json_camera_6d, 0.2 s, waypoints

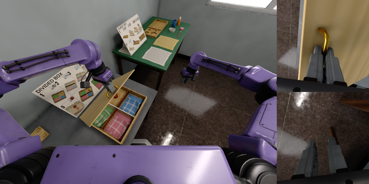R 348 -80 715, -1 54 84, -100 4 -3, 22. L -144 -13 486, 19 61 77, -86 -28 43, 8. Base. Head 0 57. Camera 709, 0 -54 -84
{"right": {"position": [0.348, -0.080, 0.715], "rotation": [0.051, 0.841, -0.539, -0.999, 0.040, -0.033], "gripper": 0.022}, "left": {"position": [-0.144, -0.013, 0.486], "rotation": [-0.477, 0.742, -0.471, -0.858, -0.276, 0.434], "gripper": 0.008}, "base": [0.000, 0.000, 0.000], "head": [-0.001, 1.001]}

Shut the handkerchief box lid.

{"right": {"position": [0.348, -0.080, 0.716], "rotation": [0.051, 0.840, -0.540, -0.999, 0.040, -0.033], "gripper": 0.022}, "left": {"position": [-0.101, 0.036, 0.518], "rotation": [-0.468, 0.746, -0.474, -0.861, -0.264, 0.435], "gripper": 0.000}, "base": [0.000, 0.000, 0.000], "head": [-0.001, 1.000]}
